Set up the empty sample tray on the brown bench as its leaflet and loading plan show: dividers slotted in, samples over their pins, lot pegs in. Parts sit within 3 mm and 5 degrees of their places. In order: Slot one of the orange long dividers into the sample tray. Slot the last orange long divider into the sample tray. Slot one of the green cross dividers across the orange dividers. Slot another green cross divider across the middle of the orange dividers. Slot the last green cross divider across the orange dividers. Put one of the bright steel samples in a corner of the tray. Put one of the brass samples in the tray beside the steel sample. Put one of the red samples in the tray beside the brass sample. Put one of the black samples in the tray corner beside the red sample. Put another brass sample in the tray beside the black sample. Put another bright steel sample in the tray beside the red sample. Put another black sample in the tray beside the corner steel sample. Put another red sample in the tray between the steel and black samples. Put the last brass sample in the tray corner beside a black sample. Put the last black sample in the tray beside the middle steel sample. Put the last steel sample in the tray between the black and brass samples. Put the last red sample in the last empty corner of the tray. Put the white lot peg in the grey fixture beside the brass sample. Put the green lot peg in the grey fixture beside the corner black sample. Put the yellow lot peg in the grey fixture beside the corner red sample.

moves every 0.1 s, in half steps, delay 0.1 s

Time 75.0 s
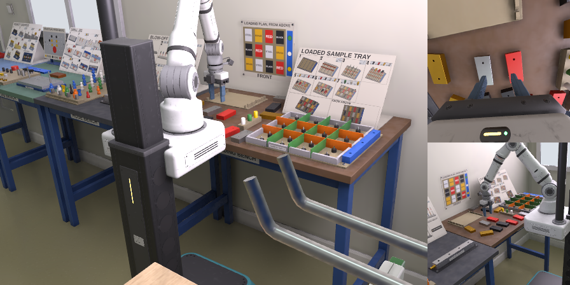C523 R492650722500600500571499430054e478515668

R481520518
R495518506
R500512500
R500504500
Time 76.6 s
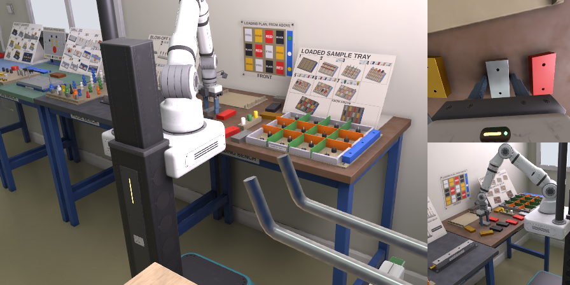C523 R486666727500600500571500430054e477526680

hold
R500500500500500500460
R500500500500500500460
R500500500500500500460
R500498500500500500460
R500498500500500500490
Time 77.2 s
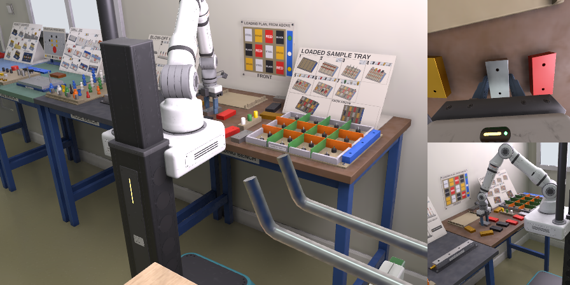C523 R486666727500600500571500430042e477526680

R500498500500500500490
R500490500500500500490
R502472498
R511448493
R525426484
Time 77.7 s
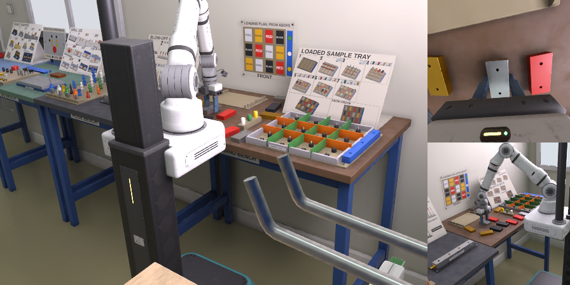C523 R487662727500600500571500430042e477524679

R546422472500498500500
R569436460500496500500
R584458451
R590478448500498500500
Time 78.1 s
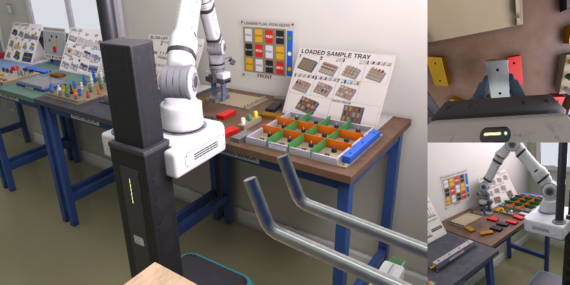C523 R498648720500600500572500431042e480515667

R592490448500496500500
R592496446
R594496446500498498500
R594496446500496498500
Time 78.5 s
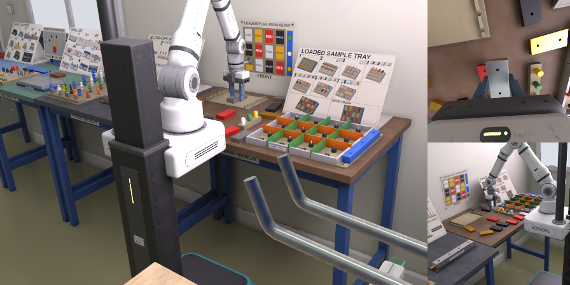C523 R518647708499600500574501432042e490512660

R594498446
R594498446500496498500
R594496446
R594496446500498498500
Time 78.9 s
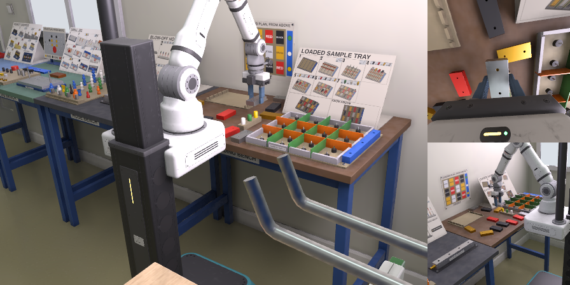C523 R538647697500600501575501434042e500512654

R594498446500496500500
R594500448
R590502450500498498500
R584506453
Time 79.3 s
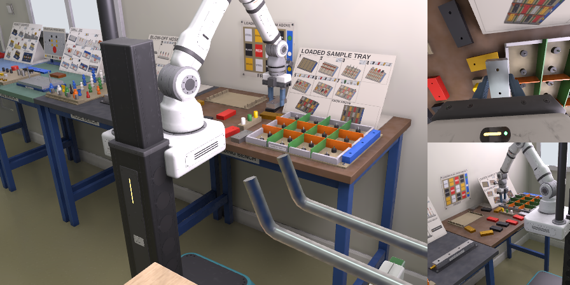C523 R558647685499600501577501436042e510515648

R569512460
R550518472
R529520483
R512518495
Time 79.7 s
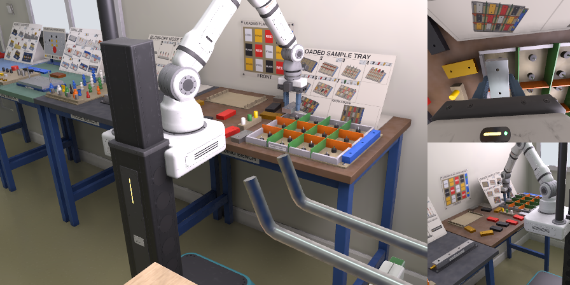C523 R570650678500600501577501436042e519519644

R502512500
R500504500
hold
hold
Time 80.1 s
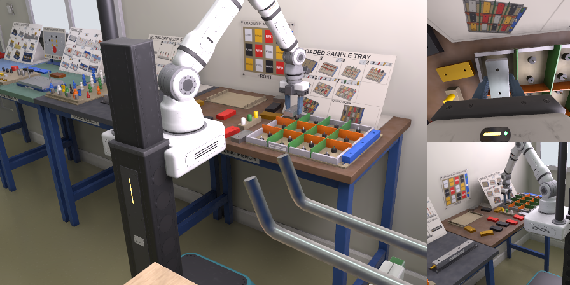C523 R572654677501600501577500436042e521521645

hold
R498506500500498500500
R498516498
R498520498
R500520498502500500500
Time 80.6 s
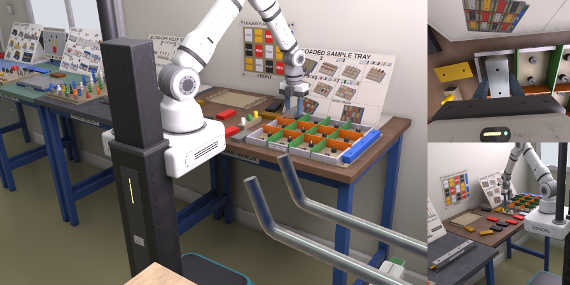C523 R571656677500600501578500437042e522522645

R500518500
R500516500
R500510500
R500502500
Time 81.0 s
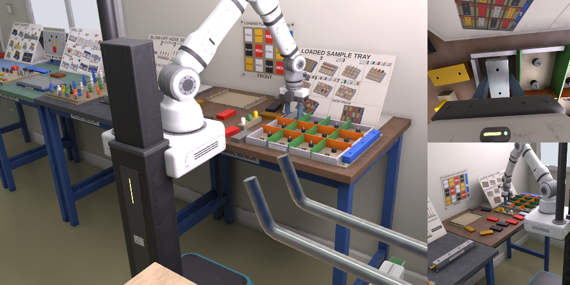C523 R571661677500600501578501437042e525525647

hold
hold
R500496500
hold
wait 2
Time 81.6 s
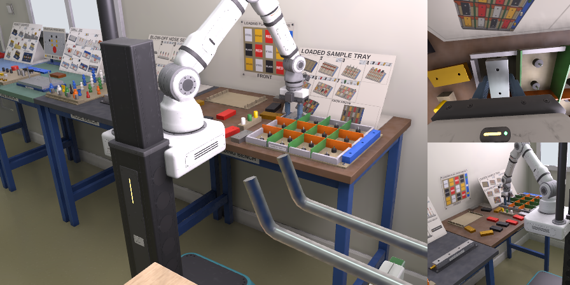C523 R571661677500600501578501437042e525525647

R500500500500500500514
R500500500500500500512
hold
hold
R500494498
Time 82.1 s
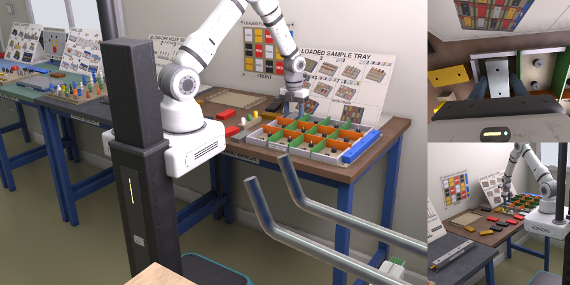C523 R572661677500600501578501437054e525525647

R498478498
R488462505
R466448523
R443448539
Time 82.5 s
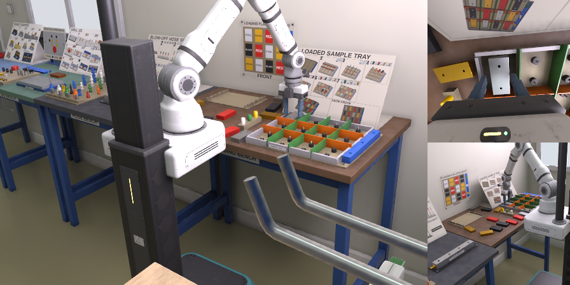C523 R570655678500600501578501437054e523522646

R424464553500502500500
R415484560500506500500
R411494564500506502500
R409498564500506502500
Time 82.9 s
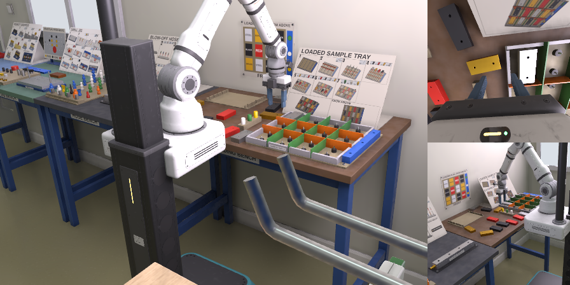C523 R556649688501600501576500435054e511516649

R409500564500508502500
R409500564500508500500
R409500564500506500500
R409500562500506502500
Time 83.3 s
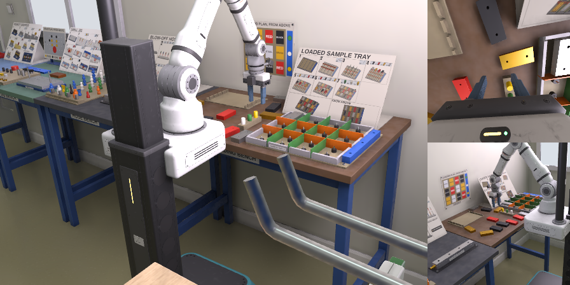C523 R534648704501600501572500431054e501515657

R411500564500506502500
R411500564500506502500
R409498564500506502500
R409498564500506500500
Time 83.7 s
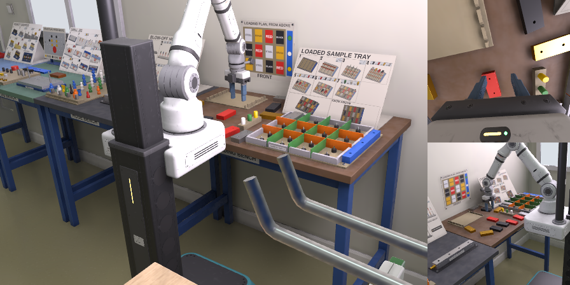C523 R517649716500600500569500428054e491515664

R411500564502506500500
R411500564502506502500
R409500564500508502500
R409500564500508502500
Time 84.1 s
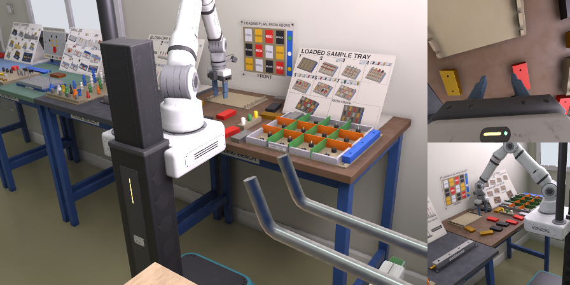C523 R495648732500600500565500424054e481518671

R409500564500506502500
R413500562500504500500
R417504559500504500500
R426508553
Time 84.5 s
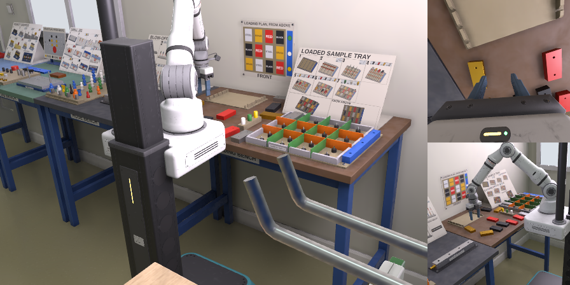C523 R476649746501600500562499421054e470523678

R443514541
R462518527
R481520514
R496516502
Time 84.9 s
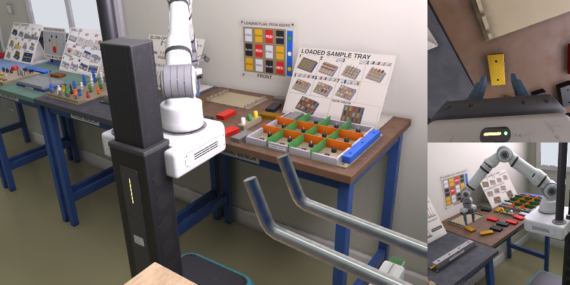C523 R465652753500600500561499421054e464529684

R502508500
R500504500
R500502500
hold
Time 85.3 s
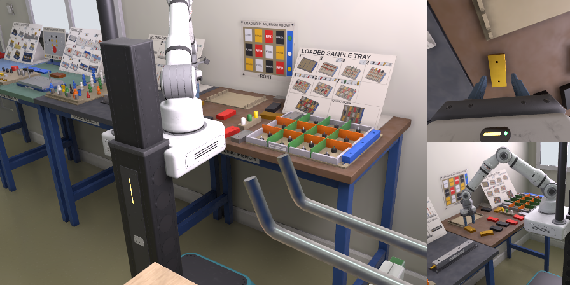C523 R465654754500600500561500421054e464530685

hold
hold
R500514502
R500528504
R500540504
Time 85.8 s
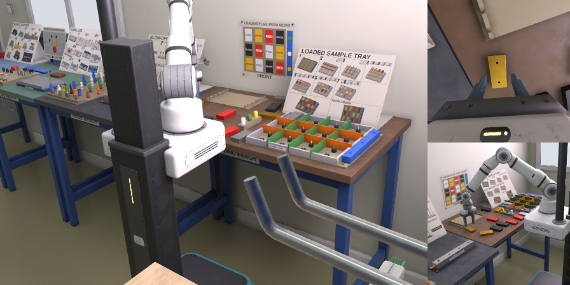C523 R465656754500600500561500421054e464531686

R500542502500500502500
R500536500
R500524500
R500514500
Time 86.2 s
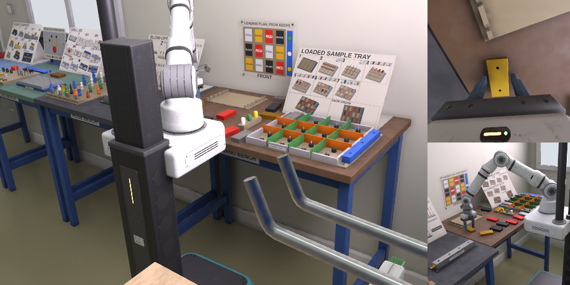C523 R465664754499600500561500421054e464536690

hold
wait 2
R500500500500500500460
R500500500500500500460
R500500500500500500460
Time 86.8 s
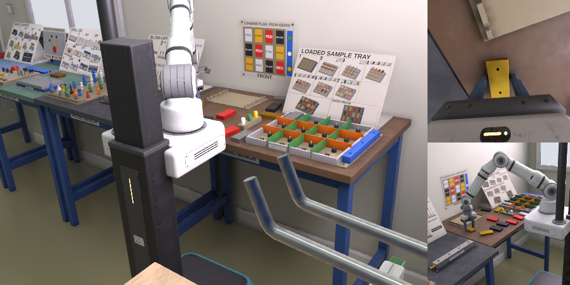C523 R465666754499600500561500421054e464537691

R500500498500500500460
R500500498500500500460
R500500500500500500490
R500488498500500500490
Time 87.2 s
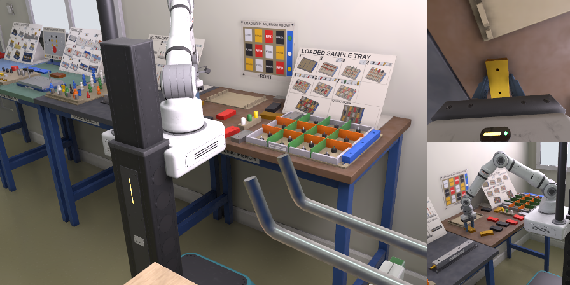C523 R465666754499600500561500421042e464537691

R502470498500500500490
R511444493
R526420480
R547416464500498500500
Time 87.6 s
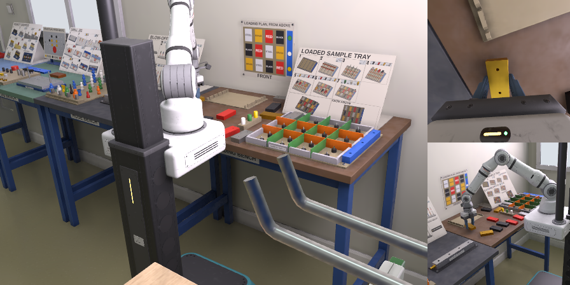C523 R467658753499600500561500421042e465534688

R568434448500496500500
R581460441500496500500
R587478436500496500500
R591490434500494498500
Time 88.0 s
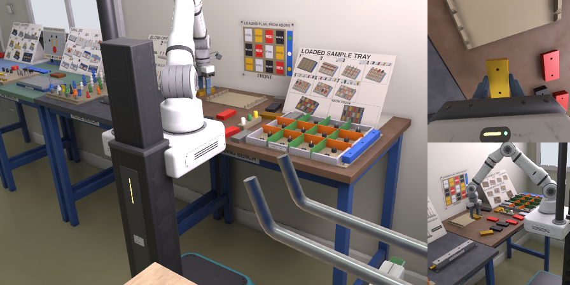C523 R479647744499600500563501422042e471522677

R590494432500494498500
R590496432500494500500
R591496434500496500500
R591498434500496498500
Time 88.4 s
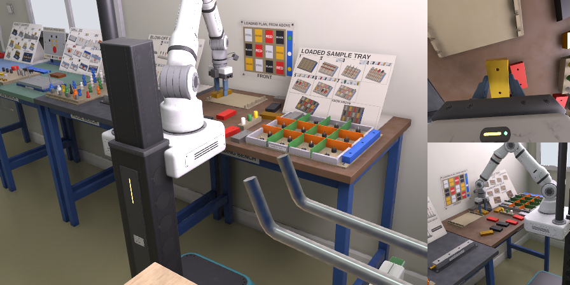C523 R499646729499600500566501425042e481516669

R589496434500494498500
R588496432498494500500
R591496434498496500500
R593498434500496500500
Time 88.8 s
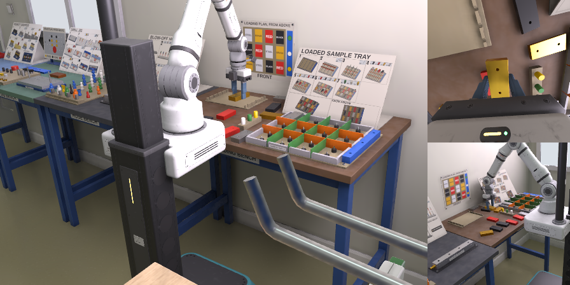C523 R520646713499600500570501428042e491514662

R591496434500494498500
R591496434500494498500
R591496434500494500500
R591498434500496500500
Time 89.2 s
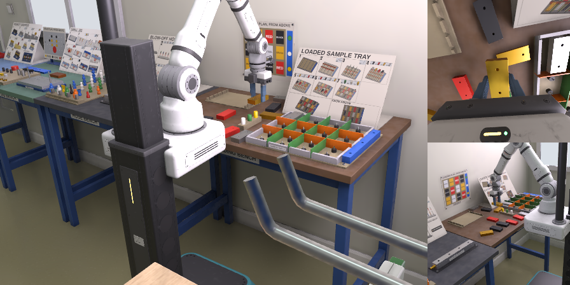C523 R540646698499600500572501431042e501513654

R591496434500496498500
R591496436500494498500
R591496436500494500500
R593498434500496500500
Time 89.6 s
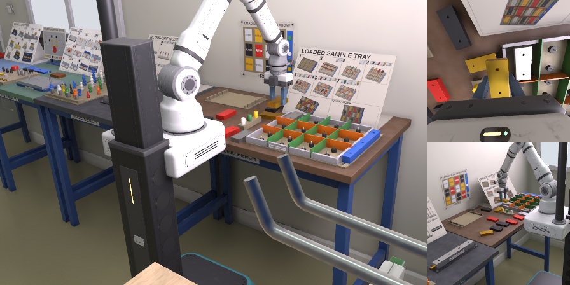C523 R559646684499600501575501434042e511515647

R593498434500496498500
R589500436498496498500
R585504438
R574510449500498500500
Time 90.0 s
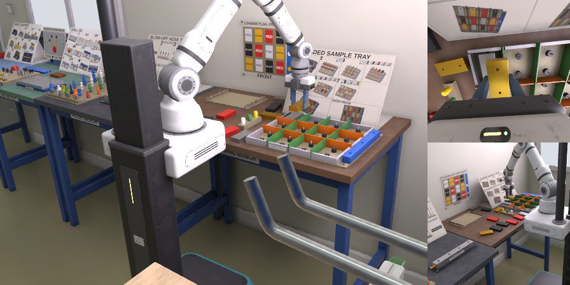C523 R578647670499600500577501436042e521518640

R555518463
R532520477
R513518491
R502512498
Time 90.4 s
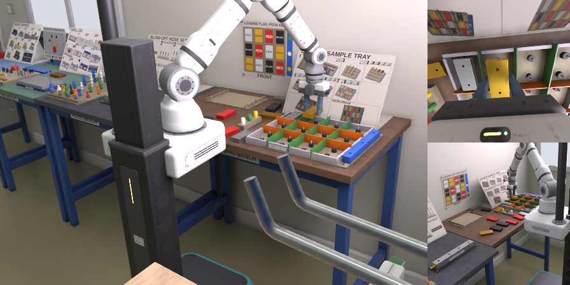C523 R588651662499600500577501437042e529523636

R498506500
hold
R500496500
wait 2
R498506500
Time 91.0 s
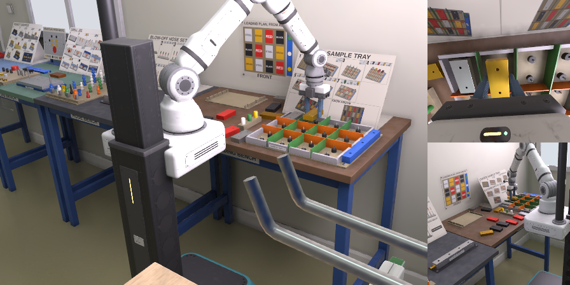C523 R588653662499600500577501437042e530525637

R498514500
R500520500
R500520500
R500518500
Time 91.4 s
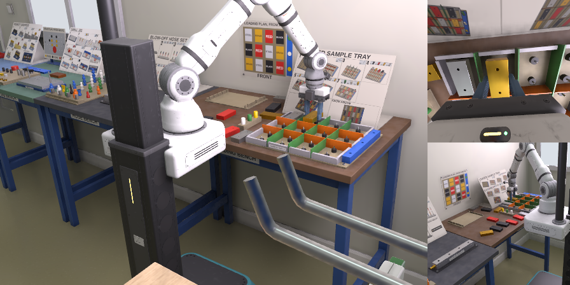C523 R588657663499600500577501437042e532527638

R500514500
R500508500
R500502500
hold
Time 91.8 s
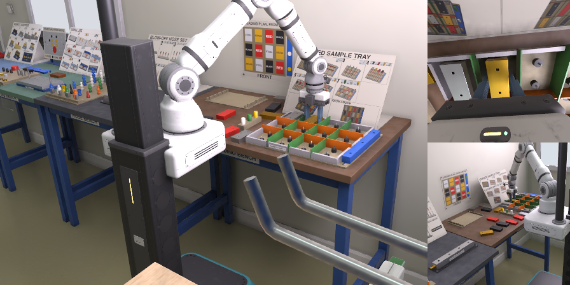C523 R588660663499600500577501437042e533529638

hold
R500496500
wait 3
R500500500500500500515
R500500500500500500512
hold
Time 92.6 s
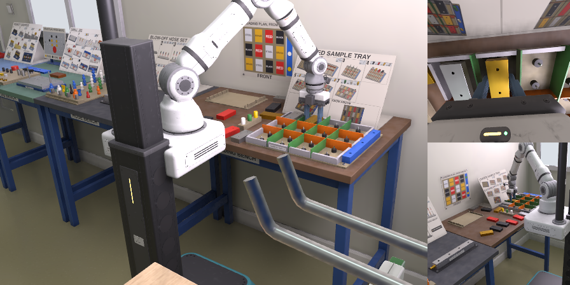C523 R589660663499600500577501437048e534529638

hold
R498494500
R498478500
R488462501
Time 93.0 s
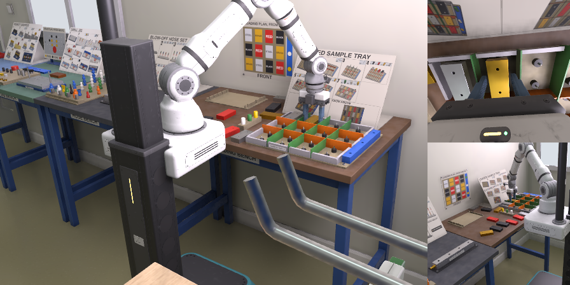C523 R588660663499600500577501437054e533529638

R464450507
R439450515
R416466523
R402484529
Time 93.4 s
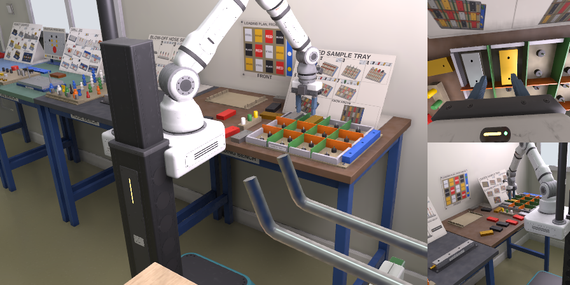C523 R582651664499600500577501437054e526521638

R400494531500498500500
R400498533
R401500537
R401500541
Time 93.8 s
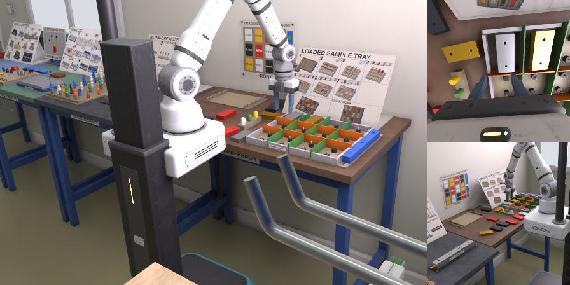C523 R560648671500600500578500437054e514514641

R404500545500498500500
R406500548
R408500552
R411500556
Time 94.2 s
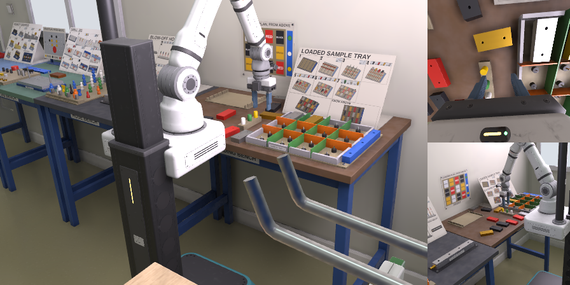C523 R537648682500600500578499438054e503510646

R413498560502498502500
R415500564
R422502569
R426504573500498500500
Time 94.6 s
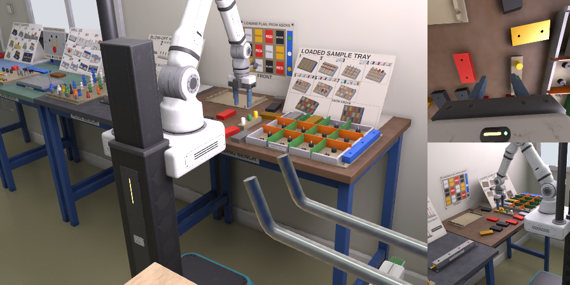C523 R518648696500600500579500439054e493509653

R432508568
R443512557
R459518542
R474520526
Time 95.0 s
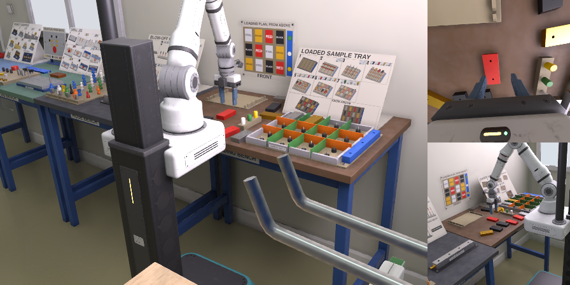C523 R505651709501600500579499439054e486512661

R489520513
R498516504
hold
R500502500
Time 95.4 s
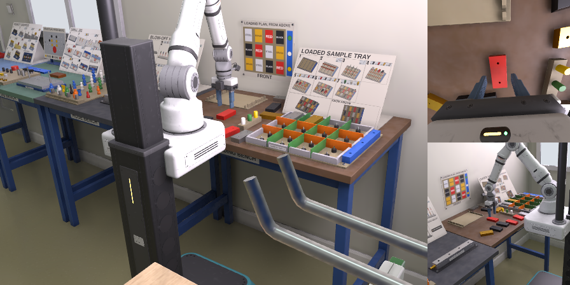C523 R503655712500600500579500439054e485515666

hold
hold
R500514498
R500528498498502502500
R500538500
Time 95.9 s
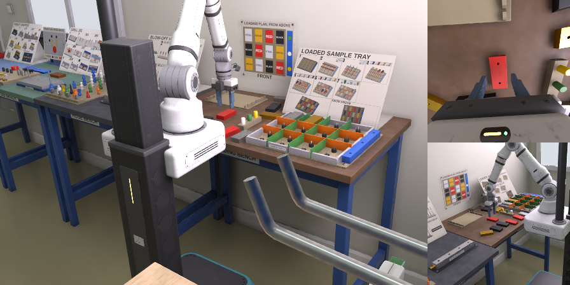C523 R502656712500600500579500439054e485516667

R500540502
R500532500
R500522500
R500510500
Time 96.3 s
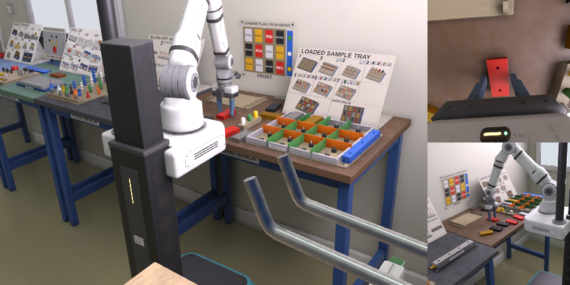C523 R502664712499600499579500439054e487521672

R500504500
hold
R500500500
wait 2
R500500498500500500460
R500500500500500500460
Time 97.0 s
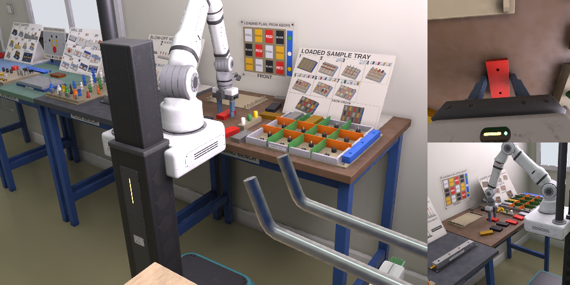C523 R502665712499600499579500439054e488522673

R500500500500500500460
R500500500500500500460
R500500500500500500460
R500500500500500500490
